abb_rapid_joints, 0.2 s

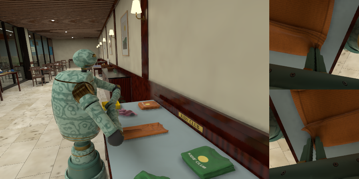R joints 39 29 -82 128 81 -126 43, 241 -81 17, 0 0 -100, 100 0 0, 8. L joints 75 22 -117 127 78 -91 52, 240 76 16, 0 0 -100, -100 0 0, 2. Torso joints 334. Base. Camera 125 -1171 659, 25 94 -23, 97 -26 -3
T_ROB_R: MoveAbsJ [39.2,29.1,-81.8,128.0,80.9,-126.0,43.5], vmax, fine, tool0;
T_ROB_R: g_MoveTo 8.5;
T_ROB_L: MoveAbsJ [75.0,22.4,-117.3,127.3,78.1,-91.3,51.9], vmax, fine, tool0;
T_ROB_L: g_MoveTo 1.9;
Set_torso [333.5];
Set_base [0.0,0.0,0.0];

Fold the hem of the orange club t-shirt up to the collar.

T_ROB_R: MoveAbsJ [39.1,29.1,-81.8,127.6,80.6,-125.8,43.1], vmax, fine, tool0;
T_ROB_R: g_MoveTo 5.9;
T_ROB_L: MoveAbsJ [75.0,22.4,-117.5,127.1,78.0,-91.5,52.0], vmax, fine, tool0;
T_ROB_L: g_MoveTo 0.0;
Set_base [0.2,0.2,0.0];
